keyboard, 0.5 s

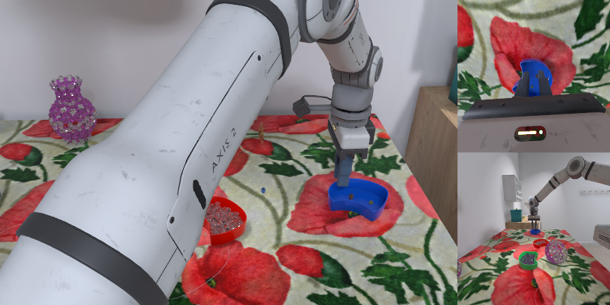R 211 526 742, 1 100 0, -3 0 100, 17. Camera 590, 0 54 84, 100 1 0

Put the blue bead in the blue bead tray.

> a102 f3 w24
